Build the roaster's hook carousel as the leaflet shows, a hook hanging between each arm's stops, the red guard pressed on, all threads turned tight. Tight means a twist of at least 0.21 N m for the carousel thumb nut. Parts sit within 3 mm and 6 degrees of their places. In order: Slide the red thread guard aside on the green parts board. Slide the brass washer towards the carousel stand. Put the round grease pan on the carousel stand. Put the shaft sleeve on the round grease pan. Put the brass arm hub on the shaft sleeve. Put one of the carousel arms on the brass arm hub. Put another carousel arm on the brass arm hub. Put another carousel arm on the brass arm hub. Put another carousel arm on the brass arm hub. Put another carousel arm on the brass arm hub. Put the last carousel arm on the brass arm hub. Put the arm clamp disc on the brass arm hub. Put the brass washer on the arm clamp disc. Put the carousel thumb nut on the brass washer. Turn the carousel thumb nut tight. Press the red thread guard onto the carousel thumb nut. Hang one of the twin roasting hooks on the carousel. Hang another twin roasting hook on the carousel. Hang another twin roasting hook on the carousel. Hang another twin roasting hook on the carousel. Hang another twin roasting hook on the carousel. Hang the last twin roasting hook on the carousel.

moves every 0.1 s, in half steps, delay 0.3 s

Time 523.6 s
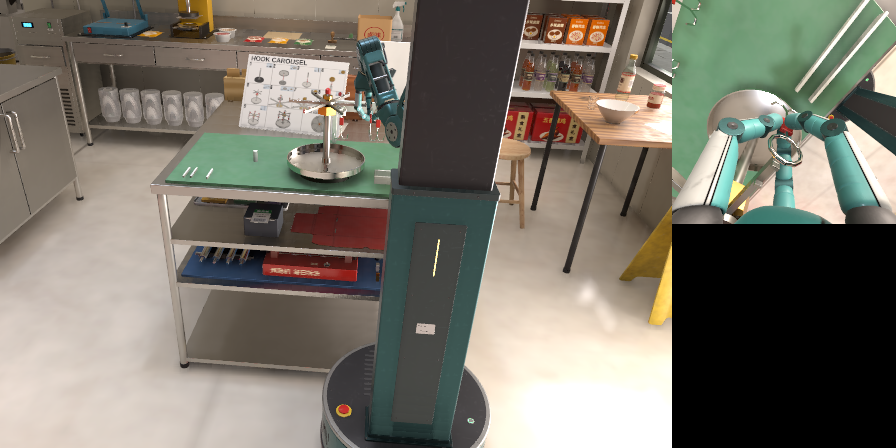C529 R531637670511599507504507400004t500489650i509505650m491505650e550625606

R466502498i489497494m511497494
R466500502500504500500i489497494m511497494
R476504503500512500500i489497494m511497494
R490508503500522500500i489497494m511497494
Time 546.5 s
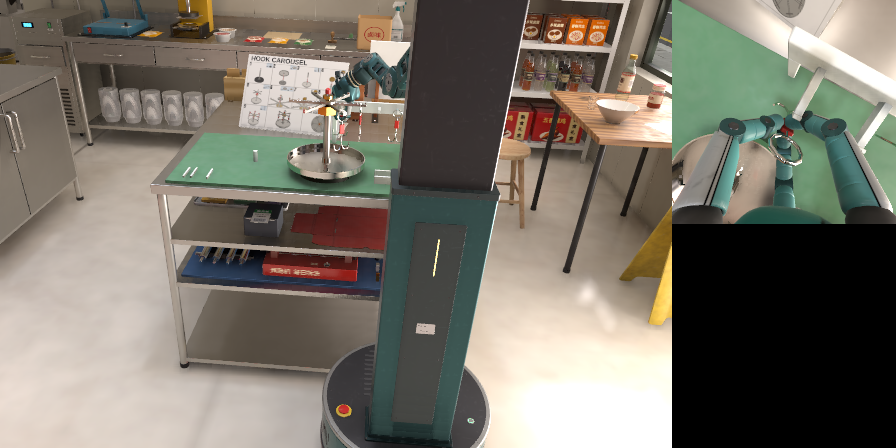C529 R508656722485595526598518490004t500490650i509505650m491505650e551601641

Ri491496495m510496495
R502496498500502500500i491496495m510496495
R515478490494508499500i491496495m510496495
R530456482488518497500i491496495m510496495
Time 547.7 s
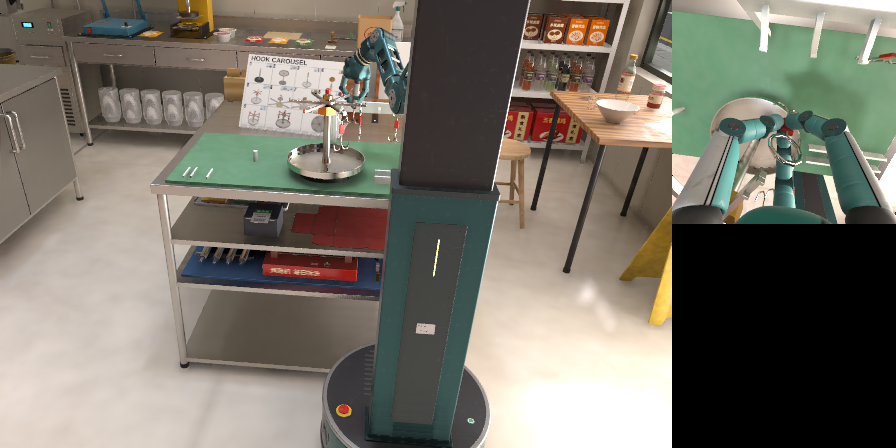C529 R518637705494599514587512453004t500490650i509505650m491505650e553610632

R500500500500500500500i491496495m510496494
Ri491496495m510496494
R500500498i490496495m510496494
R493502489498500500500i490496495m510496494
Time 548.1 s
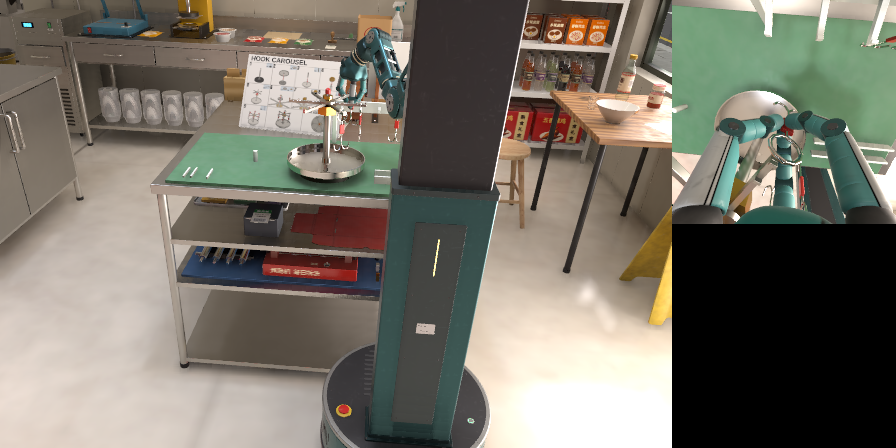C529 R515636701494599514587512452004t500490650i509505650m491505650e551612629

R483502478i490496495m510497494
R481502472498498500500i490496495m510497494
R481500472498500500500i490496495m510497494
R486504481500512500500i491496495m510497494
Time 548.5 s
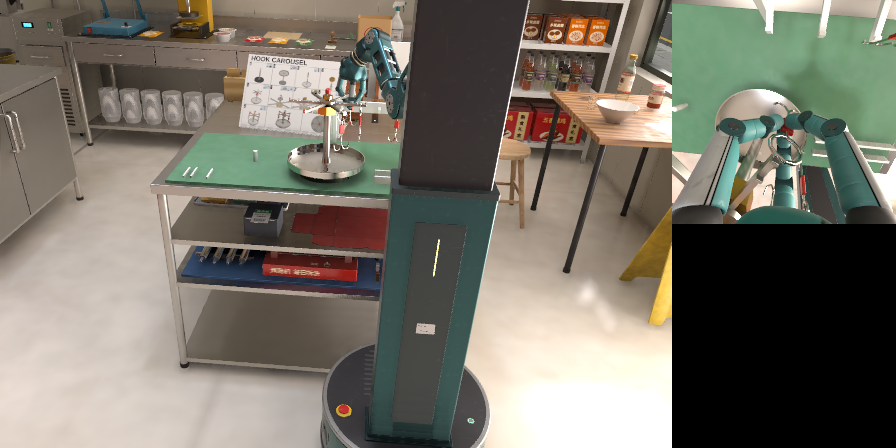C529 R514637700494599513587511451004t500490650i509505650m491505650e551613629

R493508493500522500500i491497495m511497494
R498506498500516500500i490497495m511497495
R498500500500506500500i490497495m511497495
Ri490497495m511497494
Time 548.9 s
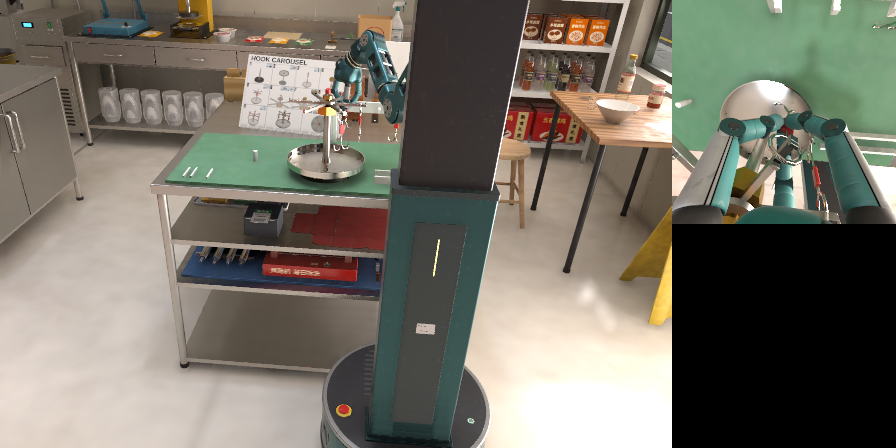C529 R511638695495599513584511447004t500490650i509505650m491505650e549615625

Ri490497495m511497494
Ri490497495m511497494
R502502500i490497495m511497494
R502504500500502502500i490497495m511497494
R502506500i490497495m511497494
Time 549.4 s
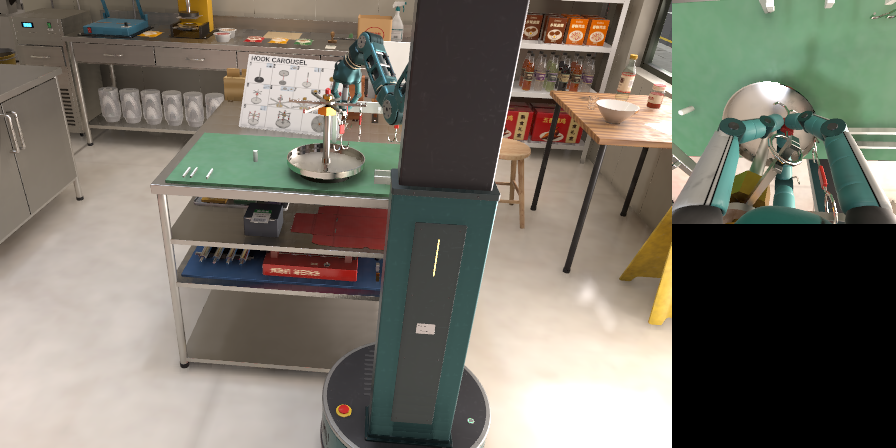C529 R510638695496599513581511442004t500490650i509505650m491505650e549615624

R500508500i490497495m511497494
R500508500i490497495m511497494
Rt500503499i492498496m509498496
Rt500501500i497499499m503499499
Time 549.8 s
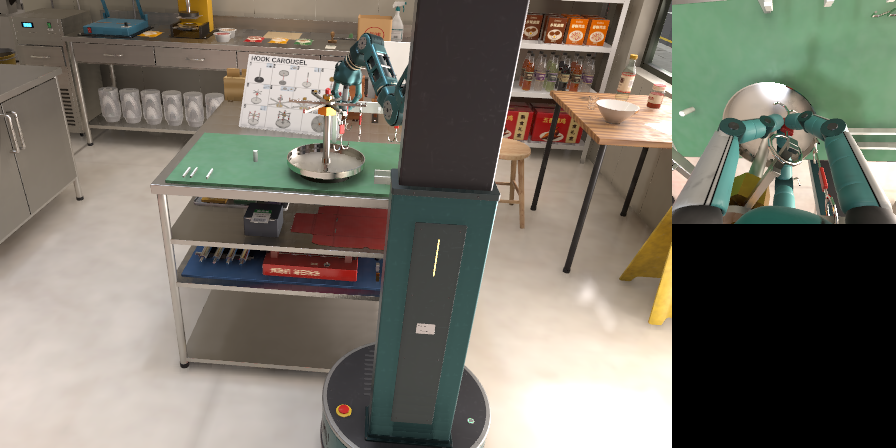C529 R511639695495599513580512442004t500490650i509505650m491505650e549616623

Rt500499500i501500500m499500500
Rm499501500
Rt500498500i501501500m498501500
Rt500497500i502501500m498501500
Rt500494500i505503500m495503500
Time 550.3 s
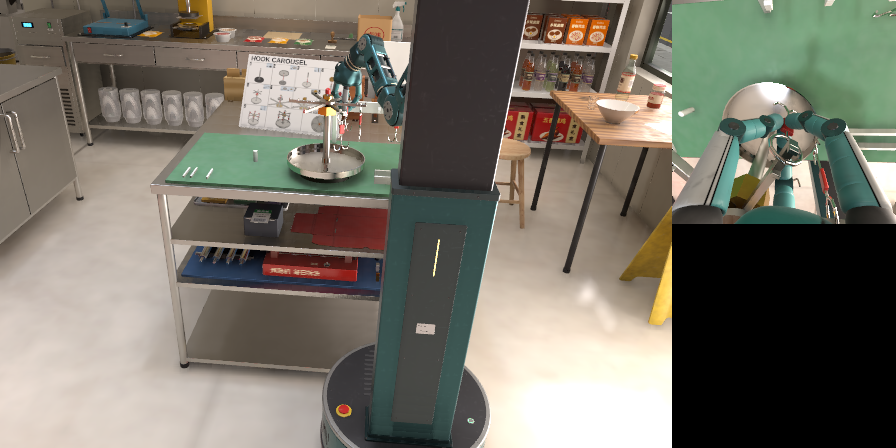C529 R511639695495599513580512442005t500490650i510506650m490506650e549616623

Rt500487501i511506501m489506501
Rt500482502i516509502m485509502
Rt500485502i514508502m487508502
Rt500491501m491505501
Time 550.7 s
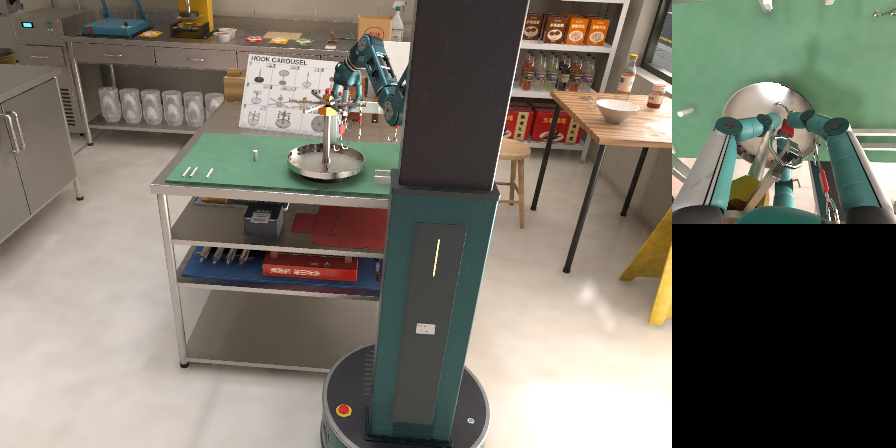C529 R511640695495599513580512442012t500486650i512507650m488507650e549616623

hold
Rt500498500i502501500
hold
R500498498
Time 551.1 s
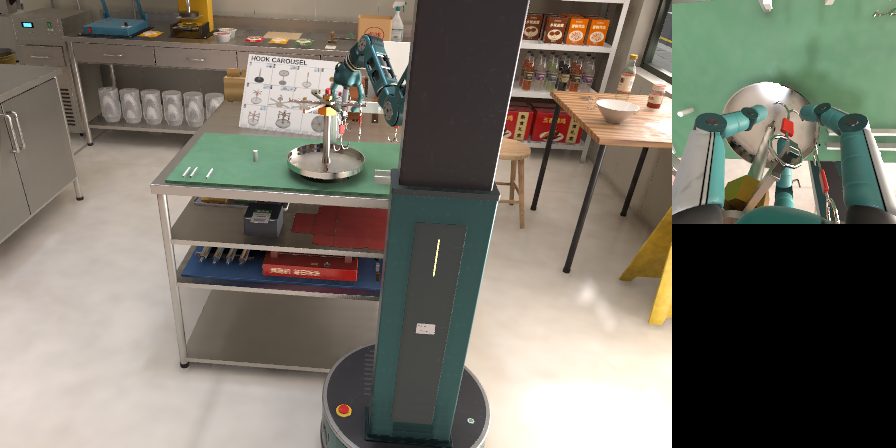C529 R511640695495599513580512442047t500468652i528516652m472516652e549616623

R506490495
R511478493
R509458495
R504440498
R502428500
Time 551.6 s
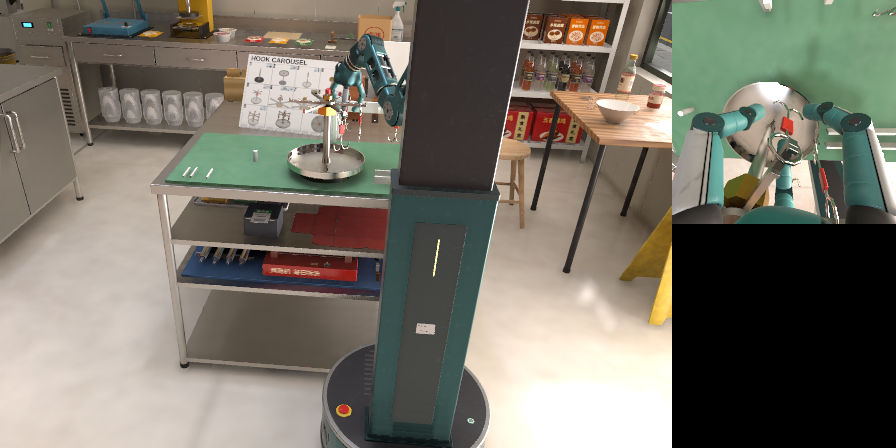C529 R511639695495599513580512442052t500466652i530517652m471517652e549616623

R502426500502498498500
R507446505508482483500
R515474510514464466500
R533494526520450449500
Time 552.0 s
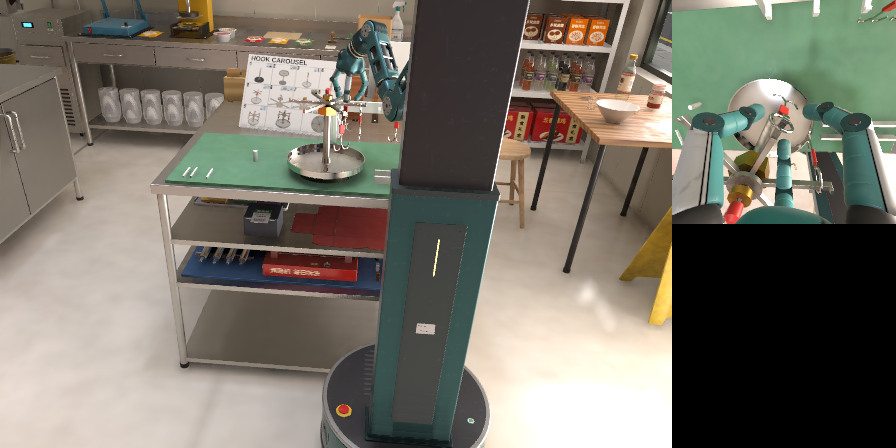C529 R512629694495599513580512442052t500466652i530517652m471517652e548613627

R551506542525442435500
R562514553522438427500
R567518559518436426500
R567522561512434426500
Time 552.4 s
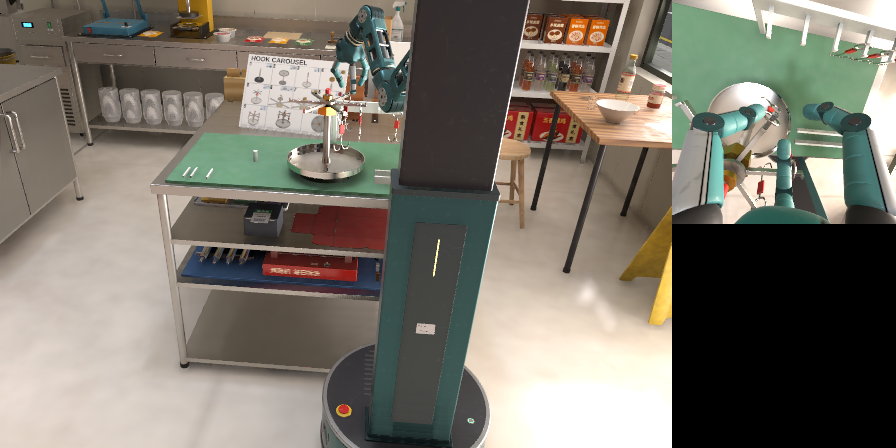C529 R515620696509597522591501458052t500466652i530517652m471517652e545608632

R567524559504434427500
R565526557496432426500
R562524553490432427500
R558524546484432429500
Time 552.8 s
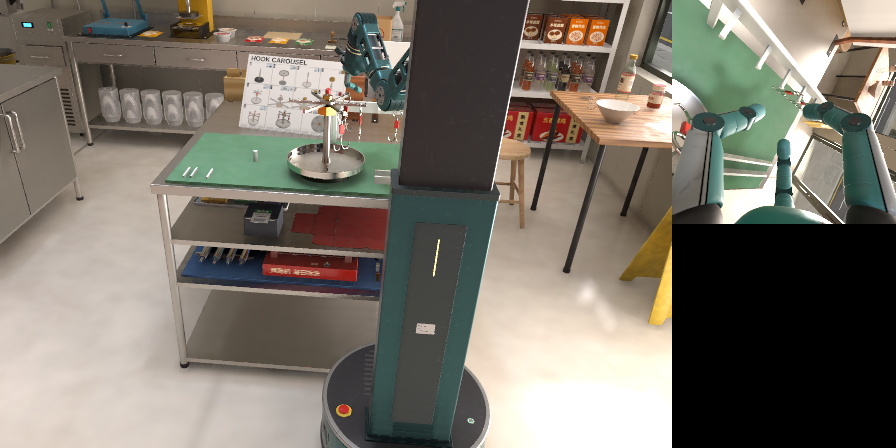C529 R532623710543575551585448504052t500466652i530517652m470517652e544608632

R551524539478430432500
R539524528471430437500
R530524519465430440500
R523524509461430442500
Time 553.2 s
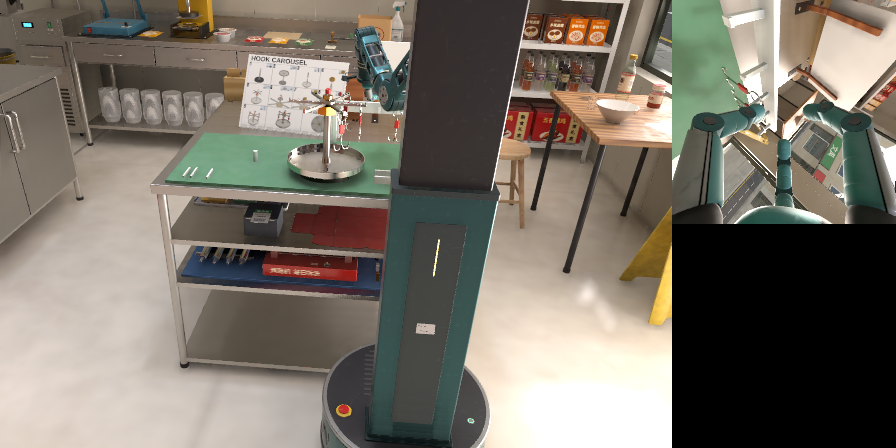C529 R546628722547554570534416542052t500466652i530517652m470517652e546608632

R518524502457430442500
R514522498453430445500
R512520497452430447500
R509520495450430449500
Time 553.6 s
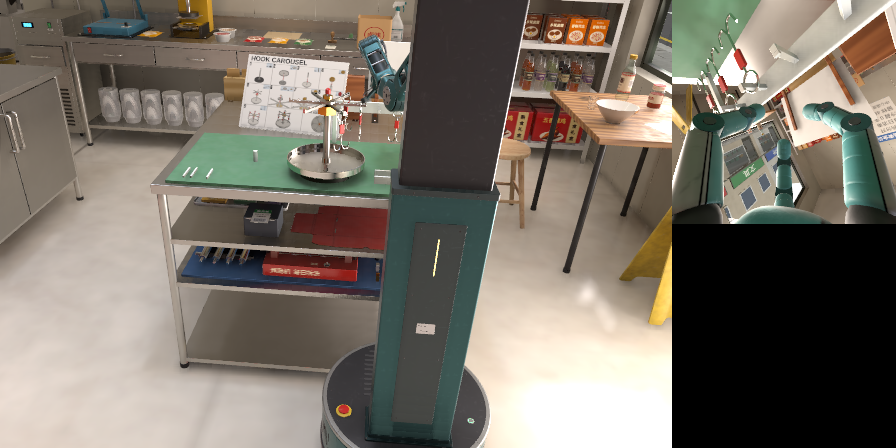C529 R553633727531554578467429563052t500466652i530517652m471517652e549609633

R509518493448432450500
R507514493452436453500
R504514496457442459500
R502522496471460471500
